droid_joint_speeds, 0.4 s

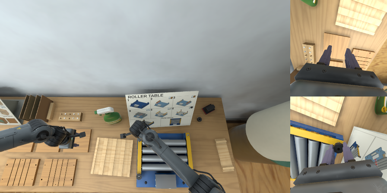R joints 3 -1 -45 77 -7 -79 115, 319 34 103, 0 0 -100, 89 45 0, 29. L joints 66 68 -123 106 -37 -22 -150, 278 390 166, 0 0 -100, -100 1 0, 44. Torso joints 753. Base. Head 0 69. Camera 216 0 1010, 36 0 -93, 0 -100 0

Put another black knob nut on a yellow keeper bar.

[0.02, -0.01, -0.01, -0.09, 0.02, 0.07, -0.01, 0.81, 0.00, 0.00, 0.00, 0.00, 0.00, 0.00, 0.00, 0.53, 0.000, 0.000, 0.000, 0.000, 0.00, 0.00]
